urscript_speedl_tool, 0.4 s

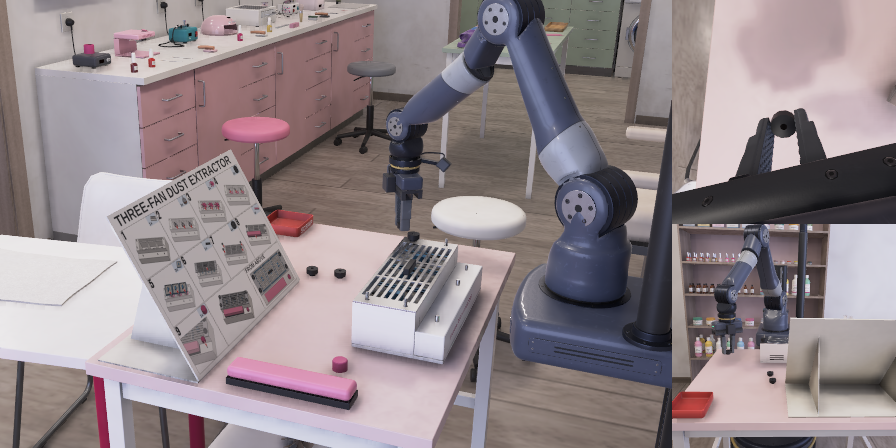R 156 644 1715, 0 100 1, 24 0 -97, 24. Base. Camera 718, 1 35 94, 100 -2 0

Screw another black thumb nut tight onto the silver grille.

speedl(in_tool([0.016, 0.137, -0.065, 0.00, 0.00, -1.53]), a=5)
rq_move(224)
set_base([0.000, 0.000, 0.000])
